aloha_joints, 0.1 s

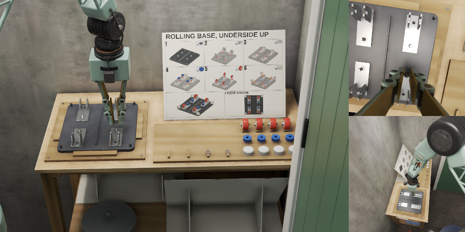R joints 32 41 119 -1 20 -32, 587 -354 73, -1 0 -100, 1 -100 0, 15. Torso joints 145. Base. Camera -916 -569 1145, 81 1 -58, 0 -100 -2
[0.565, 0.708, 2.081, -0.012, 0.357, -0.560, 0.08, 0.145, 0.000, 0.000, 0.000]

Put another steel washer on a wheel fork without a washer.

[0.569, 0.710, 2.083, 0.004, 0.351, -0.579, 0.07, 0.145, 0.000, 0.000, 0.000]
